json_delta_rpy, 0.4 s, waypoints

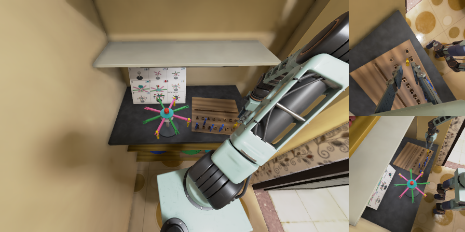R 339 -398 135, 0 0 -100, -85 53 1, 30. Camera -8 119 753, 59 -13 -80, -22 -98 0

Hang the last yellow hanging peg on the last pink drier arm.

{"arm": {"position": {"x": -2.8, "y": 1.7, "z": -29.4}, "rotation": {"roll": -0.1, "pitch": -0.3, "yaw": -1.6}}}
